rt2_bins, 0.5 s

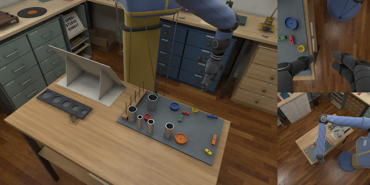R 655 136 143, 0 0 -100, -63 78 0, 47, tips 0 -37 177, 15 32 178, -15 32 178. Base. Camera 1317 -474 853, -68 22 -70, 28 96 3

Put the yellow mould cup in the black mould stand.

0 175 74 95 128 128 152 187 128 131 128 128 128 128 128 128 128 128 128 128
